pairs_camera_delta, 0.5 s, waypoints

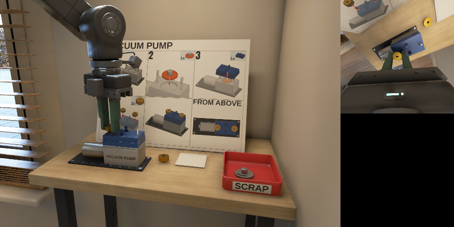R -142 28 597, 0 97 26, 82 15 -56, 24. Camera 273, 0 -97 -26

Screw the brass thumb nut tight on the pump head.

position x=+1 y=+0 z=+1 rotation rx=+0.2 ry=+65.7 rz=+17.6 grip=-24
